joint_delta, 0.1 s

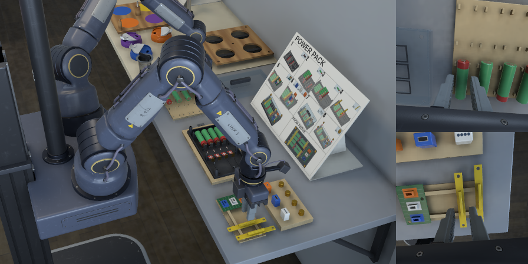R joints 5 30 -22 109 -13 35 -12, 406 -358 67, 0 0 -100, -2 -100 0, 22. L joints 23 47 19 92 -46 49 -69, 506 283 34, 0 0 -100, -100 1 0, 25. Torso joints 527. Base. Camera -120 -1261 1169, 30 72 -63, 93 -37 2

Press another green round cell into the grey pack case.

R499498500500500502500500 L502509501501483493514475 T499 B500500500
